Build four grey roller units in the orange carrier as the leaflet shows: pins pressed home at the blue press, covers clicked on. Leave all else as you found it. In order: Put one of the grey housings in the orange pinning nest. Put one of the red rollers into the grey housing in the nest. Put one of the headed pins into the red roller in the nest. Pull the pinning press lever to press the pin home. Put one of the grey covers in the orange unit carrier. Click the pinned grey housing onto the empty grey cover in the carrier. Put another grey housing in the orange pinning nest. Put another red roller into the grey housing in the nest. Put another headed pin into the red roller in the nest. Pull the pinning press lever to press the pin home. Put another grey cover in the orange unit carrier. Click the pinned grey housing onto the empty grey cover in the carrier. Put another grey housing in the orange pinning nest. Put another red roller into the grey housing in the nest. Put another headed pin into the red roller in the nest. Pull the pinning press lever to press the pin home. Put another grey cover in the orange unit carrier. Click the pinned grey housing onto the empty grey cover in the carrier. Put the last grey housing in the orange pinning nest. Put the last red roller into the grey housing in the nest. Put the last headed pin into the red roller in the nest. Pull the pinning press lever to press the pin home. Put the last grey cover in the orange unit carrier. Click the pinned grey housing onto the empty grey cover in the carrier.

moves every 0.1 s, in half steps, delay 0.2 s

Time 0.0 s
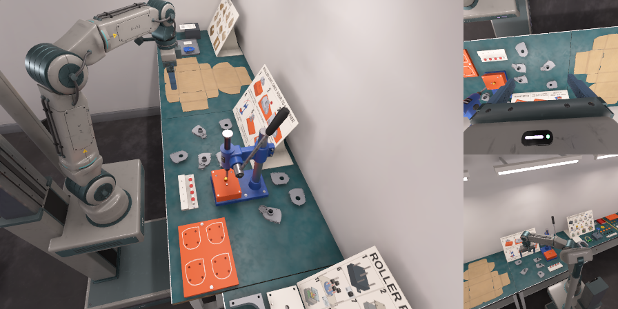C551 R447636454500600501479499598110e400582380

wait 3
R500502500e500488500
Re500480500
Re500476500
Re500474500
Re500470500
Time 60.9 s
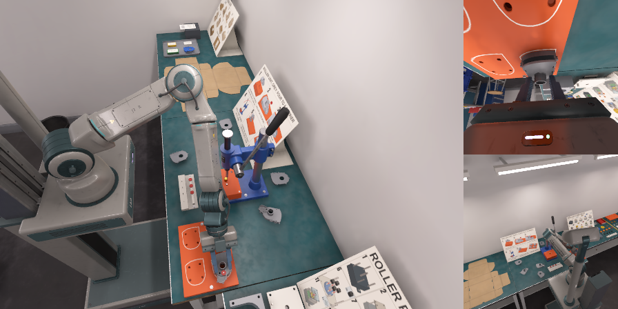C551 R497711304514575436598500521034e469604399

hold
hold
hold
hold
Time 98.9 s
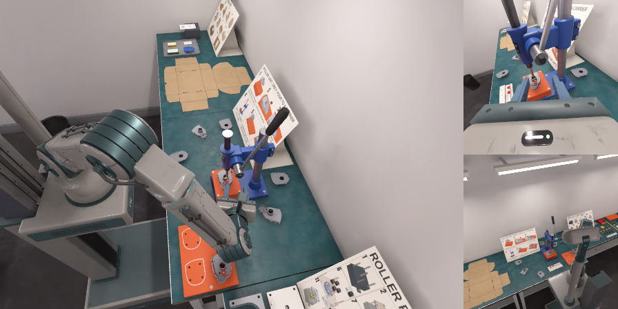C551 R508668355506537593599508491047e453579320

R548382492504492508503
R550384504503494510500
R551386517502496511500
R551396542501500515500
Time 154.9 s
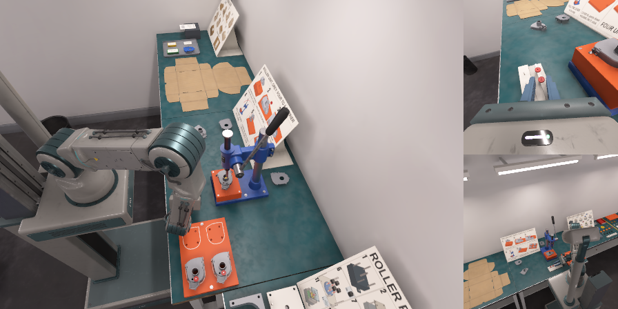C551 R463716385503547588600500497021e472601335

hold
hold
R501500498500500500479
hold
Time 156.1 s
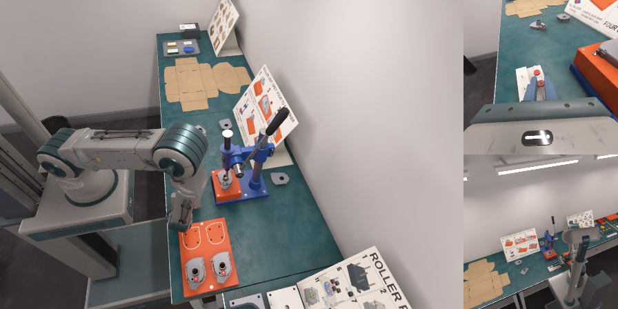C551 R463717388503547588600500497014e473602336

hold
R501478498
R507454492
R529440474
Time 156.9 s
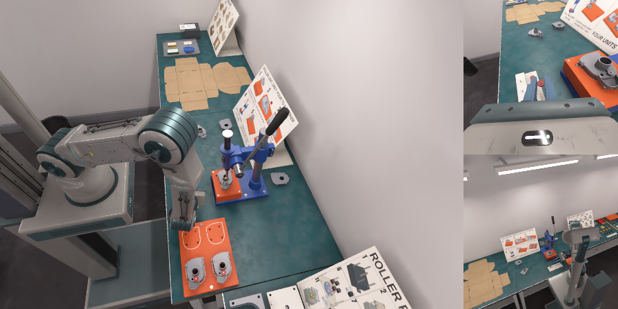C551 R467707384503547588600500496014e468590336

R601482458
R591490489
R575496517e514514525
R546502543499500497500
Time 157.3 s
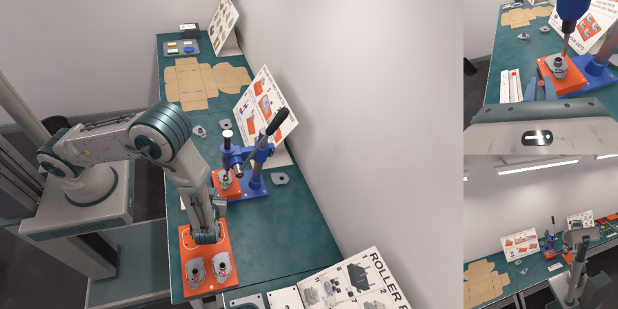C551 R486699371502547588600501497014e466588335

R520506554
R505508544
R500508528500502500500
R500506513
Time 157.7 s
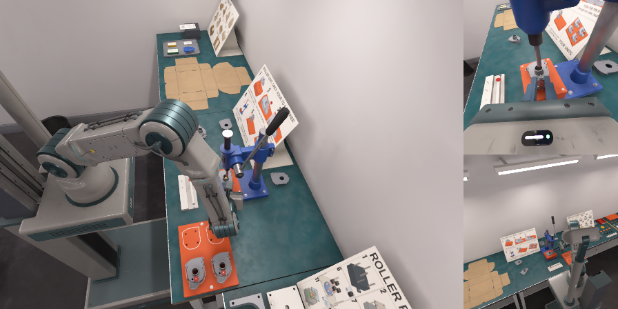C551 R500699378502547588600500497014e469590341

hold
hold
R500500500
hold
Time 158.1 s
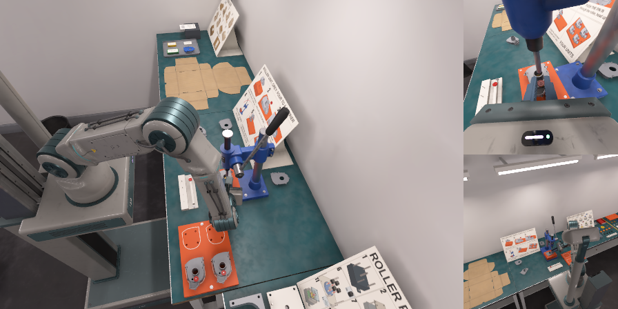C551 R500700381503547588600500497014e469591342

hold
R500504506
R500508511
R501508509
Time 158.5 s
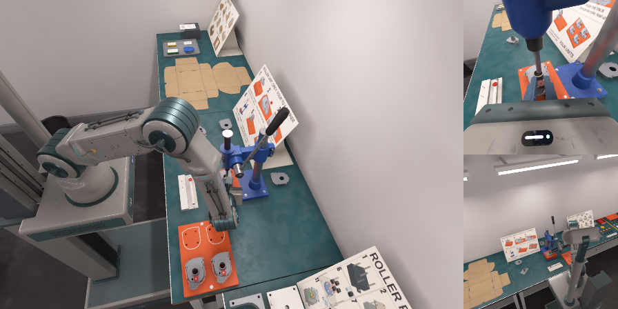C551 R500700381503547588600500496014e469591342

R501508503
hold
hold
hold
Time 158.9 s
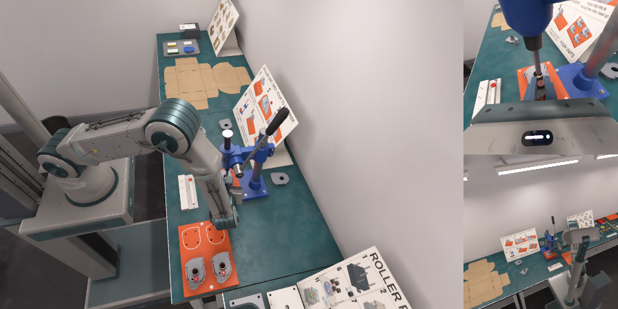C551 R500702383503547588600500496014e470592343

R498502499500500500510
R500502500500500500507
R500500500
hold
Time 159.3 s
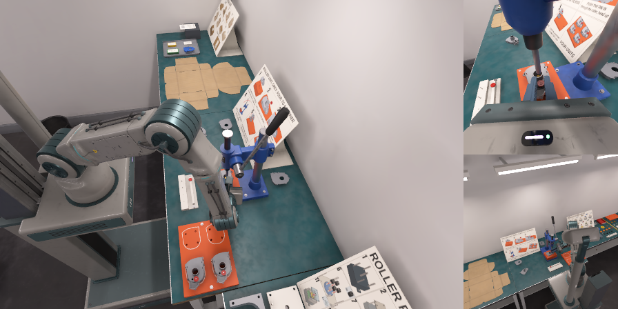C551 R500702383503546589600500496024e470592343

hold
hold
hold
hold
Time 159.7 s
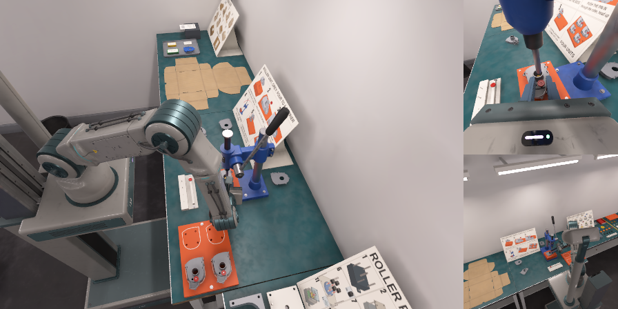C551 R500702383503546589600500496021e470592343

hold
hold
hold
hold
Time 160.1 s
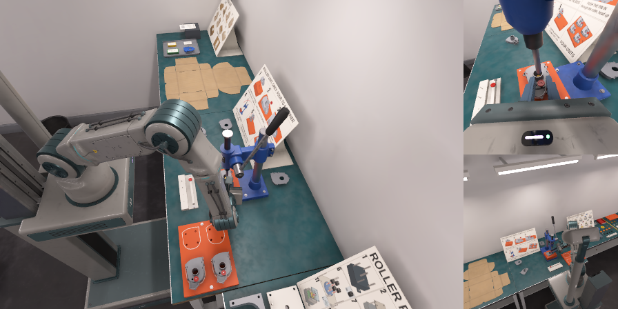C551 R500702383503546588600500496021e470592343

hold
R500490483
R494482466500500500497
R473480445499500502500
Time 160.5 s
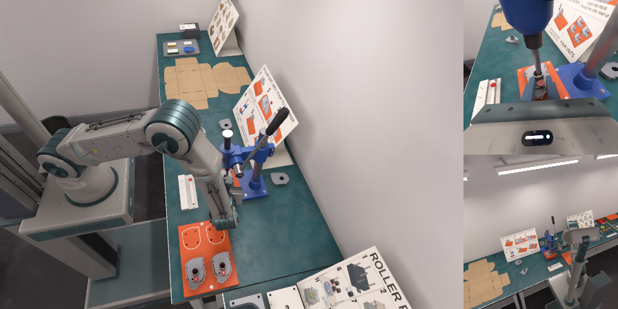C551 R500702383503546588600500496021e470592343

R444482437500500504496
R409490453497488508500
R377500480496474511500
R368514506496466511500
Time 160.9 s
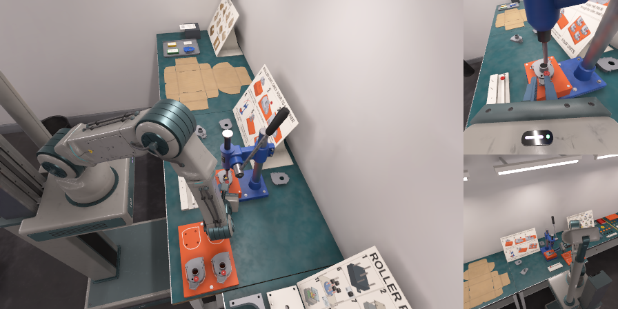C551 R494698372503547588600501496014e467588338

R371528525500464506500e514514520
R390550538506476496500
R417564546509492486500
R451558541509500488500
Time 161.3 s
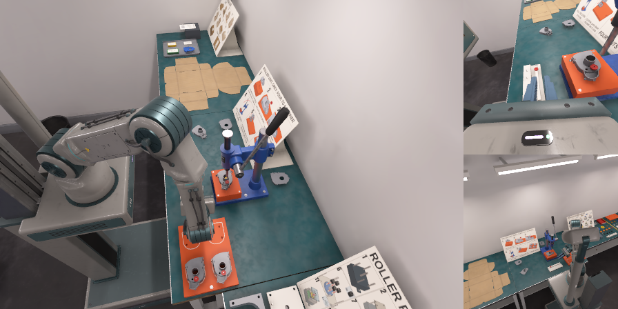C551 R467701372481548585598508517014e466587339

R478544530
R494524517
R500508506
hold
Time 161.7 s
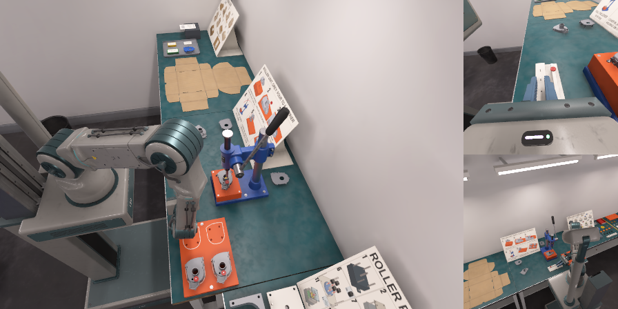C551 R455712379482545587598500520014e471599335

hold
hold
hold
R498508512500500500497
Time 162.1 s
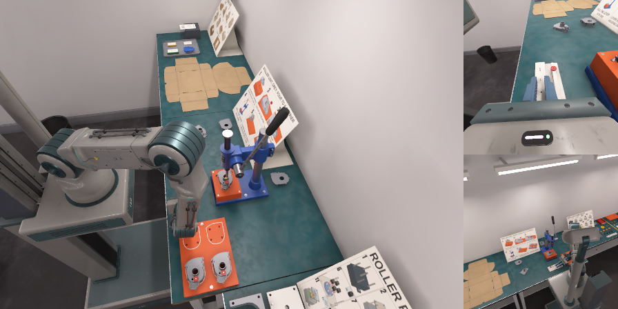C551 R455714381482545587598500521014e472600335

R495514524
R495514526
R495510519
R497506509
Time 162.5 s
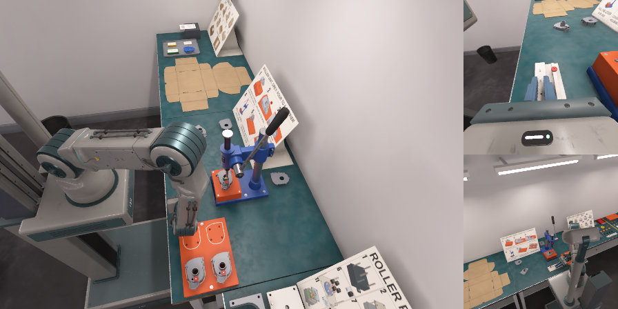C551 R455715383482545587598500521011e473602336

hold
hold
R500500500500500500489
hold
